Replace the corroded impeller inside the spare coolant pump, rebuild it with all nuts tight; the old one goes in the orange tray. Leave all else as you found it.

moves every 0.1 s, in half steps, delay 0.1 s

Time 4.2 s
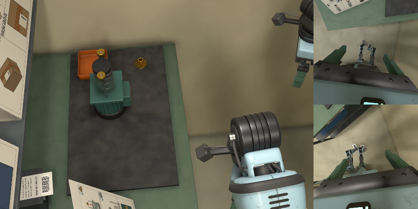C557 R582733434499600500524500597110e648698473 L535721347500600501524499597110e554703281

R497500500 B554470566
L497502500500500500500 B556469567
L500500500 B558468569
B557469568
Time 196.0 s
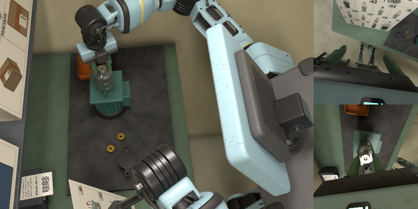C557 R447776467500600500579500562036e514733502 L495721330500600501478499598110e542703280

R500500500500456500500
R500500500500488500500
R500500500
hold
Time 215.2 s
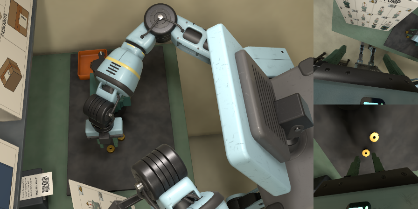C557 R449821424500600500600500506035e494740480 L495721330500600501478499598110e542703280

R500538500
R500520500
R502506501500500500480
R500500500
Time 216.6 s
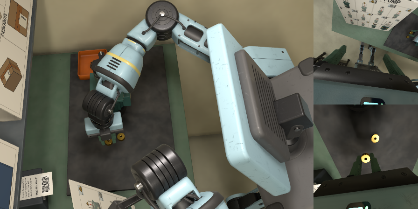C557 R449812424500600500597500524024e495738482 L495721330500600501478499598110e542703280

R497368522500444500500e524460517
R498372533501444498500e526464519
R496378547501444498500
R494386560500444500500
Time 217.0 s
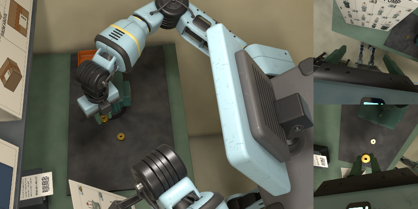C557 R449784430500600500578500562024e501730486 L495721330500600501478499598110e542703280

R493394579500442500500
R493410596501442498500
R491432609501442498500e528502532
R492456619500444500500e531508536
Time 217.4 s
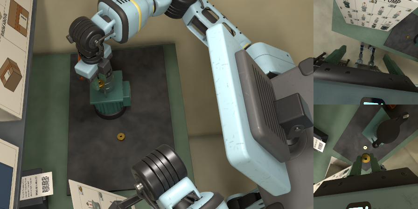C557 R448761451500600500540500592024e509725493 L495721330500600501478499598110e542703280

R491484626500444500500e534510539
R492506622502448501500
R494526591502458501500
R496536558502468501500
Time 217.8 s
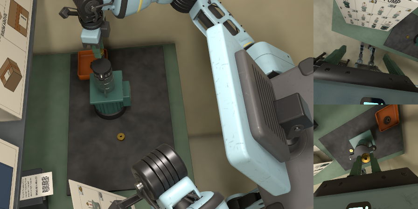C557 R447760474500600499507501600024e514727500 L495721330500600501478499598110e542703280

R497526525503482500500
hold
R500500500
hold
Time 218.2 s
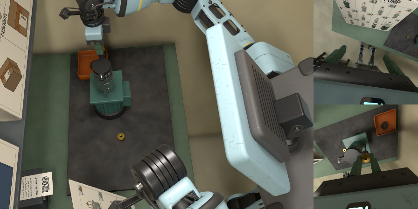C557 R446764479500600500496500600024e516730502 L495721330500600501478499598110e542703280

hold
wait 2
R498508499500488500500
R496518499500476500500
R497522500500482500500
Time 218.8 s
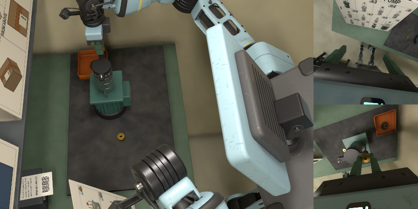C557 R446765479500600500492500600024e516731503 L495721330500600501478499598110e542703280

R500520500
hold
R499504502
hold
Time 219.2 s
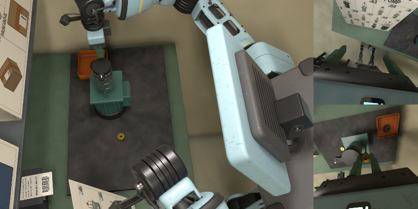C557 R446768479500600500484500599024e516732503 L495721330500600501478499598110e542703280

hold
R499504502500550500500
R499504502500600500500e502502501
R500504503500618500500
R500504503500620500500
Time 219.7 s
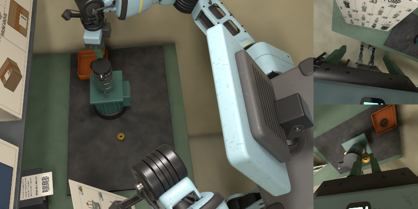C557 R446768479500600500530500595024e516732503 L495721330500600501478499598110e542703280

R500504503500620500500
R500504503500620500500e503498502
R500504503500620500500
R500504503500620500500
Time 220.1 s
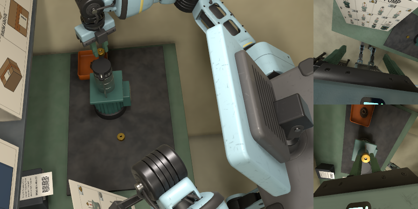C557 R446768479500600500593500537024e517730503 L495721330500600501478499598110e542703280

R502504501501620498500e502502501
R502504501501620498500
R502504501501620498500
R502504501501618498500
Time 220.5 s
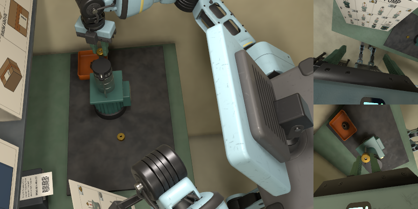C557 R446768479500600500587500451024e518729503 L495721330500600501478499598110e542703280

R500504500501620498500
R500504500501622498500e501496498
R500504500500620500500
R500504500500620500500
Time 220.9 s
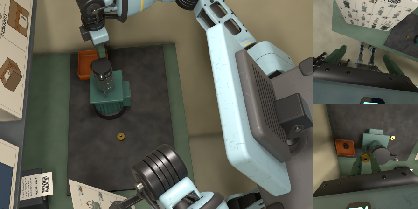C557 R446768479500600500528500404024e518728503 L496721330500600501478499598110e542703280

R500504500501620498500e500496497
R500504500501618498500
R498504499500620500500
R498504499500620500500
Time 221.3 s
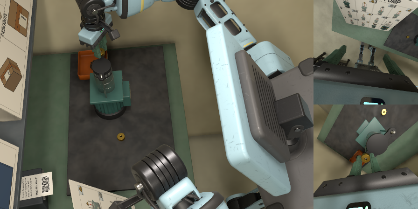C557 R446769479500600500443500418024e518727502 L495721330500600501478499598110e542703280

R497504500501620498500e500496497
R497504500501620498500
R497504500500620500500
R497506500500620500500
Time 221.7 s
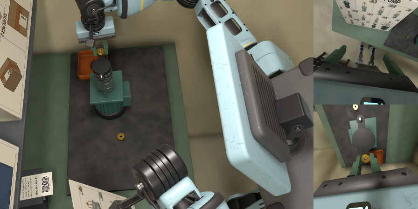C557 R446769479500600500400500492024e518725502 L496721330500600501478499598110e542703280

R499504502500618500500
R499504502500612500500e500494497
R499500502500572500500
R499494502500526500500
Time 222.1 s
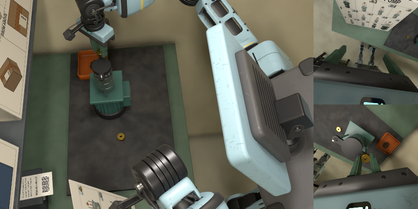C557 R446769479500600500429500571024e519722501 L495721330500600501478499598110e542703280

hold
R497492500
hold
hold
R499492502500500500515
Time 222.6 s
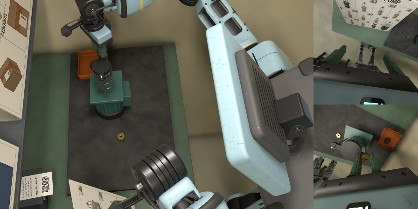C557 R446769479500600500438500578024e519722501 L495721330500600501478499598110e542703280

R499492502500500500511
hold
hold
R500502500500474500500
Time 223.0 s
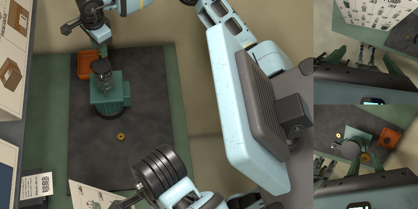C557 R446768479500600500438500578035e519722500 L495721330500600501478499598110e542703280

R500504500500428500500
R500504500500394500500
R500504500500384500500e495518507
R503504500500382500500
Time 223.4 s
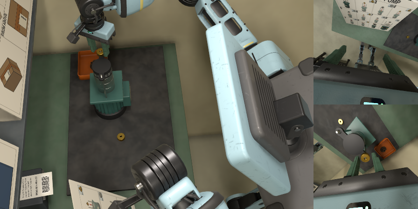C557 R446768479500600500402500521035e518724501 L495721330500600501478499598110e542703280

R502502501500384500500
R500500500498382499500
R500500500498382499500
R500500500499384502500e498512506
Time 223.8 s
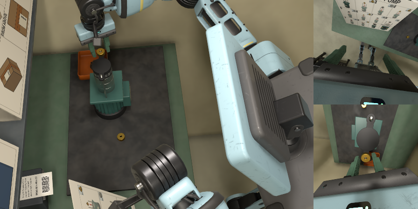C557 R446769479500600500415500448035e518725502 L495721330500600501478499598110e542703280

R500500500499384502500
R500500500500384500500
R498500499500384500500e497510500
R500500500500384500500
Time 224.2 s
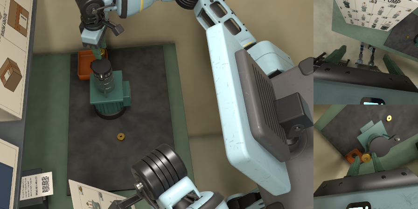C557 R446768479500600500485500401035e518727502 L495721330500600501478499598110e542703280

R502500501500382500500
R500498500499382502500
R500500500500384500500e498510503
R500500500500386500500
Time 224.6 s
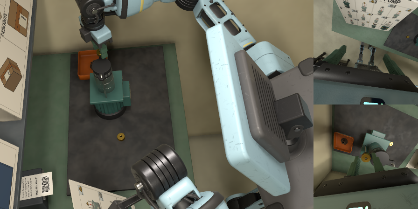C557 R446768479500600500567500425035e518728503 L495721330500600501478499598110e542703280

R500502500500384500500
R500502500500384500500
R500500500500384500500e497508500
R500500500500384500500
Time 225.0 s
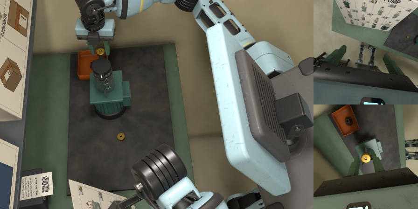C557 R446769479500600500600500504035e517730503 L495721330500600501478499598110e542703280

R500500500498384499500
R500498500498408499480
R500500500500454500500
hold
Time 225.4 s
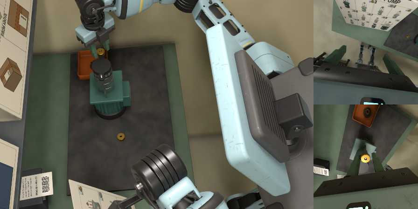C557 R446769479500600500572500569035e517731503 L495721330500600501478499598110e542703280

hold
hold
hold
hold
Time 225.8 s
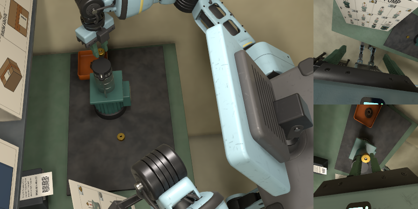C557 R446769479500600500571500570025e517731503 L495721330500600501478499598110e542703280

hold
R500500500500526500500e497504500
R500500500500572500500
R500500500500606500500
R500500500500614500500
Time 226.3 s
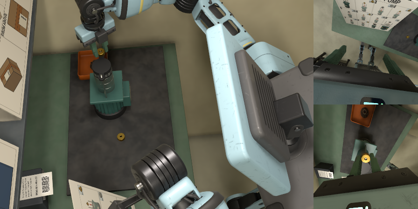C557 R446769479500600500586500550025e517731503 L495721330500600501478499598110e542703280

R500500500501616498500e503498500
R500500500501618498500
R500500500500618500500
R498500499500618500500e503496500
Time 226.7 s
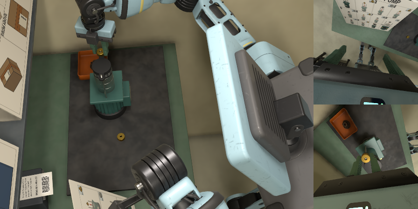C557 R446769479500600500590500456025e518729503 L495721330500600501478499598110e542703280

R498500499500616500500
R498500499500618500500
R497500500500616500500
R497500500500618500500e500494497
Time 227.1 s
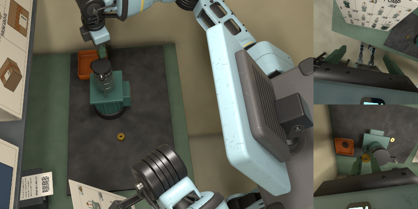C557 R446769479500600500524500403025e518728503 L496721330500600501478499598110e542703280

R497500500500618500500
R497500500500616500500
R497500500500616500500e500494497
R499500502500618500500
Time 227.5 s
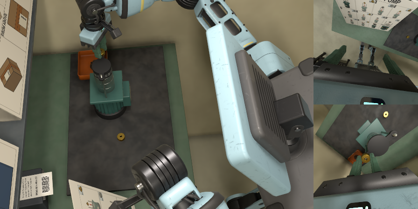C557 R446769479500600500441500419025e518726502 L496721330500600501478499598110e542703280

R499500502501616498500
R499500502501618498500e498494496
R499500502501618498500
R499500502501616498500
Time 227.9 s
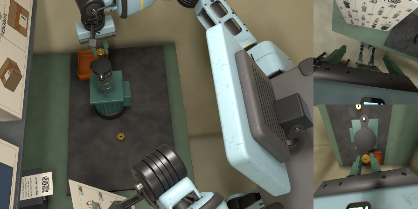C557 R446769479500600500400500494025e519725502 L495721330500600501478499598110e542703280

R499500502501616498500
R500500503501618498500e501490496
R500500503501590498515
R500500503501544498511
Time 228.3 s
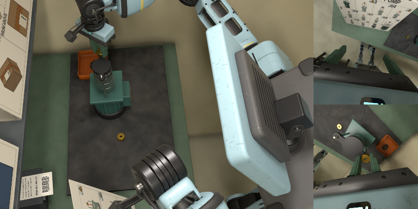C557 R446769479500600500424500565025e519723501 L495721330500600501478499598110e542703280

hold
hold
R500500500500474500500
R500500500500428500500
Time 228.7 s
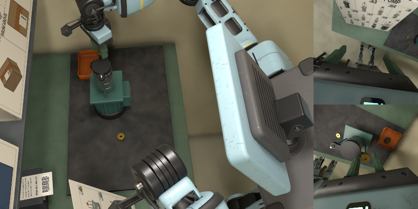C557 R446769479500600500436500577036e519722501 L495721330500600501478499598110e542703280

R500500500500394500500e497514505
R500500500500384500500
R500500500500384500500
R501500498500384500500
